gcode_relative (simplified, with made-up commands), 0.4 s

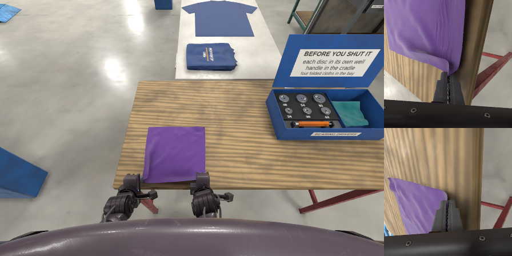R 357 -38 21, 64 0 -77, -77 0 -64, 2. L 351 215 21, 64 0 -77, -77 0 -64, 2. Base. Head 0 56. Camera 123 0 748, 56 0 -83, 0 -100 0

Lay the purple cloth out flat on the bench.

T1 G91 G1 X0.0 Y-0.4 Z0.0 A0.0 B0.0 C0.0 S14.7
T2 G91 G1 X-0.4 Y1.9 Z-0.7 A0.0 B0.0 C0.0 S14.8
